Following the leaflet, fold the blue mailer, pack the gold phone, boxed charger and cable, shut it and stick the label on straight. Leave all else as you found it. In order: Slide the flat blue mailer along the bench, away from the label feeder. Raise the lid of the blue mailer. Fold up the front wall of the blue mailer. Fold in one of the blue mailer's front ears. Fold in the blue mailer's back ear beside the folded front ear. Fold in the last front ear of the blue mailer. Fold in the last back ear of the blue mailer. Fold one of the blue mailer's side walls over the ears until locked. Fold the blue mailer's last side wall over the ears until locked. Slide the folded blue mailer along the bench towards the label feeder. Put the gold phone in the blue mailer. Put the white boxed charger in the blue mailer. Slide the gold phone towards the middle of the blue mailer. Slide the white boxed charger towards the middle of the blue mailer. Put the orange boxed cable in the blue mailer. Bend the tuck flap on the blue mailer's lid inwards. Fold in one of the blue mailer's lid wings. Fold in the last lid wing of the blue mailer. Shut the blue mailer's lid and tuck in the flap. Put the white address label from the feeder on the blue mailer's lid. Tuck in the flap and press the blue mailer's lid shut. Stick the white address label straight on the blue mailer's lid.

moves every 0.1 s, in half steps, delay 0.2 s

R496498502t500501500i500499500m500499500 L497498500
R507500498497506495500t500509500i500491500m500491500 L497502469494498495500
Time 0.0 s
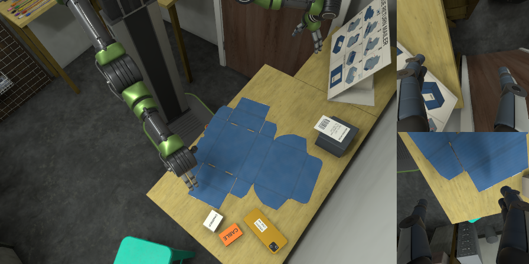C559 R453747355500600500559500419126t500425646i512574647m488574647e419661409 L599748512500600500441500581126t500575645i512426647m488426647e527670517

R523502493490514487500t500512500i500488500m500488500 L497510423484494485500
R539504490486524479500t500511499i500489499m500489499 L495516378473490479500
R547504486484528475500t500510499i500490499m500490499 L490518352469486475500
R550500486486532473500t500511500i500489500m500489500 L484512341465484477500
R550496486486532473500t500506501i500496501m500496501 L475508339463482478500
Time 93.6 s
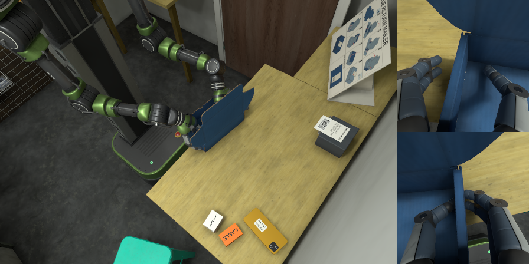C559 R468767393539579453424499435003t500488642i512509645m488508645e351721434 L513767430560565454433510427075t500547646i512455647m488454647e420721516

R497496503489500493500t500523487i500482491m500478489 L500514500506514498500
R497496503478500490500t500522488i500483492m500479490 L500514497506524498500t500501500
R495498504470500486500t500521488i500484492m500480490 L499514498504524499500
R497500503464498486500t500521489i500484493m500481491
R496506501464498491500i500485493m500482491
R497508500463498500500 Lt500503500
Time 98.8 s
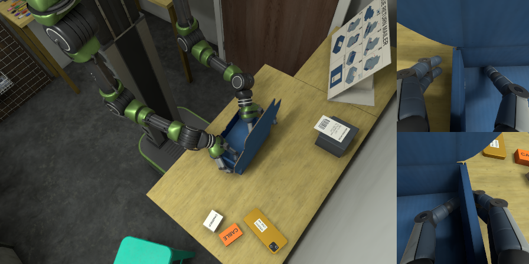C559 R510766362553561441435484426003t500489642i512510647m488508645e396721427 L548766405561568459435513425076t500548645i512455647m488454647e470721508

Rt500515493i500487495m500486494 B532519500
Rt500514493i500488495m500487494 Lt500497500 B523514500
B513508500
Ri500487494m500486494
Lt500497500
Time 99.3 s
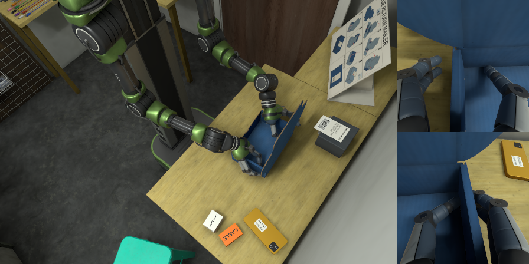C559 R528767359553561441435484425004t500489642i512511647m488509646e413721424 L566766402561568459435512425075t500547645i512455647m488454647e488721505

Rt500512494i500489495m500488495
Rt500515493i500487494m500486494
Rt500517491i500485493m500484492
Rt500519489i500483492m500482491
Rt500517490i500484492m500483492
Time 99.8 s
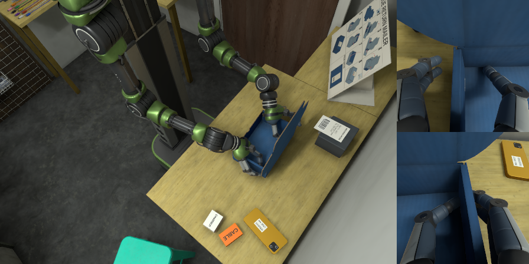C559 R527766359552561441435484426003t500489642i512511647m488509646e414721424 L566766401561568459435512425074t500546645i512455647m488454647e488721504

Rt500512494i500489495m500488495 Lt500499500
Rt500514493i500487494m500486494
Rt500517491i500485493m500484492
Rt500519489i500483492m500482491
Rt500519490
Lt500500501
hold
R498500501500502500500 L500500500500502500500
R494500502500506500500 L502500496500506500500
R491498505500508500500 L505500490499508498500
R487498506499510498500t500515493i500487494m500486494 L507498489497510497500
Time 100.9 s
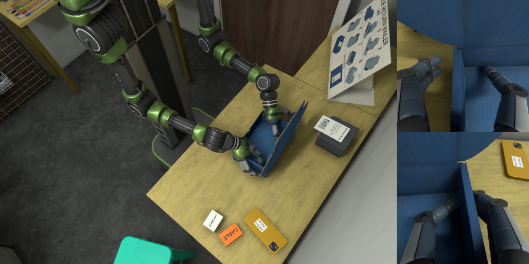C559 R527766359551561440434484427003t500489642i512510647m488508646e414721424 L566766401560569459434512426074t500546646i512455647m488454647e489721504

R488498508499510498500t500512495i500489496m500488495 L505498490497510497500t500501500
hold
R495498504i500489495
Lt500501499
hold
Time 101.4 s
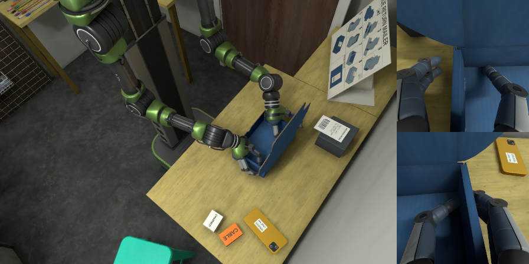C559 R526766360548561437430483431004t500489642i512511647m488509646e412721425 L566766399558568455430513429074t500546646i512455647m488454647e490721502

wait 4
R497500503
hold
hold
R498498504 Lt500499500
hold
Lt500499501
Rt500514493i500488494m500486494
Rt500512494i500489495m500488495 Lt500496500i500503500m500503499
Rt500505498i500496498m500495498 Lt500488500i500511500m500511500
Rt500499500i500501500m500501500 Lt500493500i500506500m500506500
R498498501t500498500i500502500m500502500 Lt500493500i500505500m500505500
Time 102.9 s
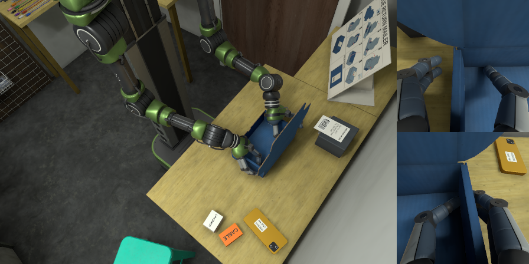C559 R525767360548561437430483431004t500489642i512511647m488509646e411721425 L566766399558568455430512429072t500545646i512456647m488456647e490721502

Rt500497500i500503500m500503500 Lt500483497i500512498m500512498
Rt500496500i500504500m500504500 Lt500474493i500520496m500520496
Rt500486502i500513500m500514500 Lt500474492i500521495m500521495
Rt500487502 Lt500510503i500494502m500494502
Rt500492502
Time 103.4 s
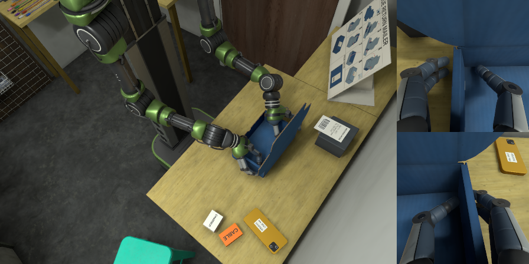C559 R525766360548561437430483431013t500484643i512516647m488514646e411721425 L566766399558568455430512429028t500521641i512476644m488475644e490721502

Lt500517505
Ri500501499m500502500 Lt500509501
Lt500506500
R498500501503498500500 Lt500505500
R499496498513496500500 L495498507497498505500
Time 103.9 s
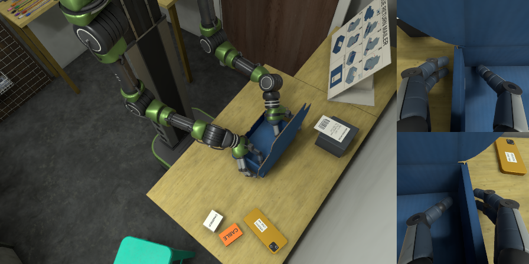C559 R525766360548561437430483431035t500473645i512526647m488525646e411721425 L566766399558568455430512429051t500534645i512467647m488466647e490721502

R499490498524492500500 L489494515493494514500
R499486496533490498500 L484490521493490519500t500499500
R499480496537488500500 L481486524493488522500t500498500
R493462504539492509500 L478466524502490527500t500497500
R488440513537494521500 L476446521515494532500t500498500
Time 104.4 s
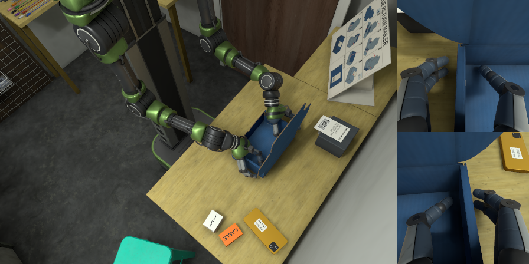C559 R525766360550568447432492427035t500473645i512526646m488526646e414721424 L565765401554571455432506427054t500537645i512467647m488466647e489721504

R481424521534498531500 L474428519524498535500
R480422525531500539500 L472422516533498535500
R486432536523504546500 L461430507542498530500
R494444545514504554500 L449442493548496525500
R499456551510506557500 L440456485552496521500
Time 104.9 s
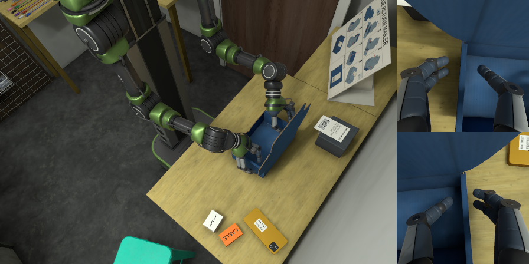C559 R523755363539586466435500424035t500473645i512526646m488526646e422721418 L560755405539586466434500425052t500535646i512467647m488466647e493721499

R500466552510506557500 L440466485552494521500
R494482545517508554500 L448482495549494527500
R486498536523508549500 L460498505543494532500
R484506524521508534500 L474506512529494528500
R488504513514504520500 L485504510518496518500
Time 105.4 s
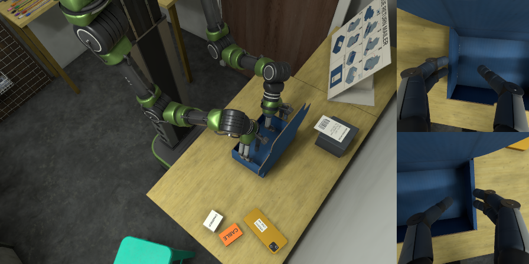C559 R521748372504597474435483426035t500473645i512526646m488526646e437718412 L549748404525597498435515425052t500535646i512467647m488466647e501717485

R492502506 L492502506508498509500
hold
hold
hold
R500508500 L499506498
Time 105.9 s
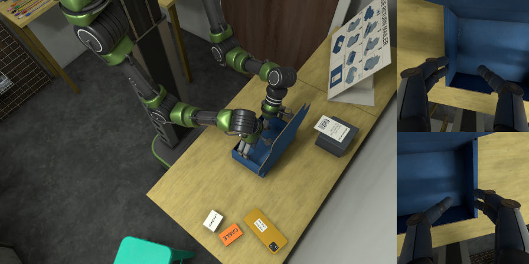C559 R519749375492598482436481426035t500473645i512526646m488526646e440717410 L546749406514599509435516425052t500535646i512467647m488466647e503716482

R500514497 L499514498
R499522498 L499520498
R499524498 L497524500
R498524501 L498526501
R498530501m500500501 L498530501m500501500
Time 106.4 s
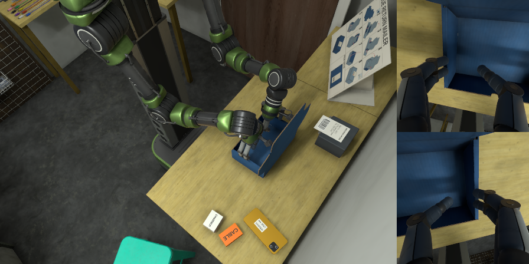C559 R519751374492598482436481426035t500473645i512526646m488526646e439717410 L546751405514599509435516425052t500535646i512467647m488465647e503716482

R498534501m500500502 L500536503
R497538500503500500500i500500501 L501540502m500502501
Rm500500503 Lm500503502
Rm500500504
Lm500504503
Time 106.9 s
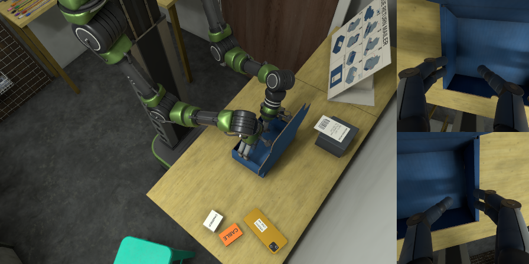C559 R520752375491598480436479426036t500473645i512526646m488526644e440716410 L546752405517598510436518426054t500535646i512465646m488464645e503715481

Lm500505503
Ri500500502m500499505 Lm500505504
hold
L501536504i500501502m500506504
Ri500499501
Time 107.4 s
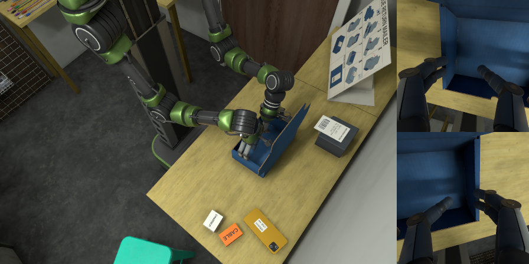C559 R520752375490597480436478426036t500473645i512527647m488527646e441716410 L546752405517598511436520426053t500535646i512466646m488464645e503716481

R496532498t500494501i500504501m500504505 L501530504t500505500i500496501m500501504
R496500498t500486500i500515500m500515504 L503500503t500509500i500490501m500496504
R493464495503498495500t500479500i500527499m500527503 L504460507491502505500i500489501m500494504
R484436482488482492500t500475500i500530498m500541500 L507420520473506499500i500492500m500493503
R474416464468462488500t500474500i500526499m500538496 L508384538453512488500i500498499m500493500
R466426439450440488500t500478500i500519500m500520497 L521370556433516473500i500501499m500498498
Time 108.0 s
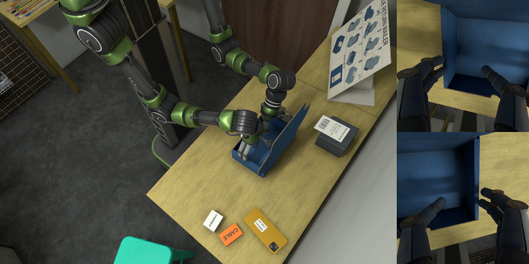C559 R520749373491597480438479425081t500452646i512550647m488551649e440717410 L547748405516598508435516426069t500544646i512456648m488459649e503716482

R464450415438426492500i500510500m500505499 L537374565422518461500
R470470391435416498500 L556382565417516450500m500500498
R475482379436412505500 L566386562417510440500
R477486372439408512500 L569390559420502431500
R476488373442406518500m500499500 L569390559424494426500
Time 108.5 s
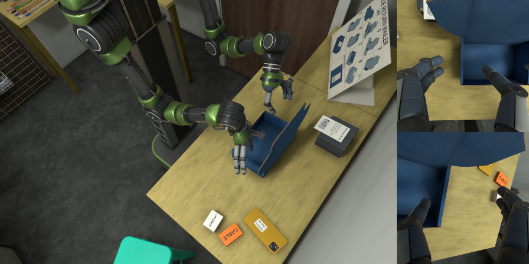C559 R514738356515583446475450417121t500430646i512568647m488569647e434718412 L555724415537583459428497430070t500544646i512457647m488457647e493721501

R474486375446404526500 L568390561430484421500
R474486375451404532500 L563394559438478421500
R475484372456404538500 L546422545458480441500
R476486370464406544500 L529456528
R479486371471406549500 L513482512489492484500
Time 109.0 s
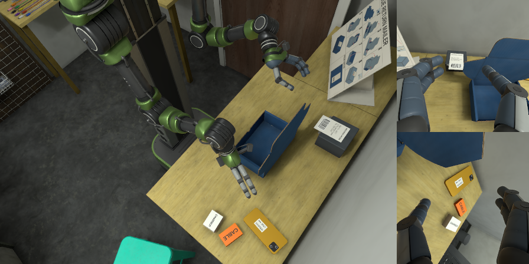C559 R510735330542566438533425442120t500430646i512568647m488568647e433718407 L568703425569532436432499426070t500544646i512457647m488457647e475720515

R479484371477406554500
R480480372484406558500
R484474377491408563500
R508462396498408568500
R536450422503410571500
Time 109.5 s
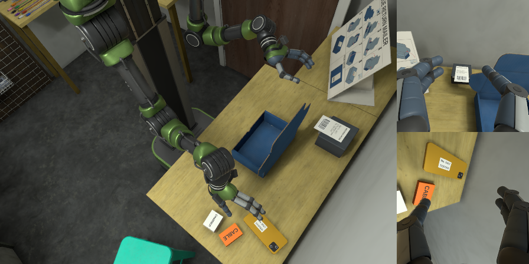C559 R507732305551575458580440491120t500430646i512568647m488568647e442710390 L570700426574524437435500424070t500544646i512457647m488457647e472720516

R568440466510412573500
R586436505517416575500
R595436534522420576500
R593440547526426573500
R569454541521444556500
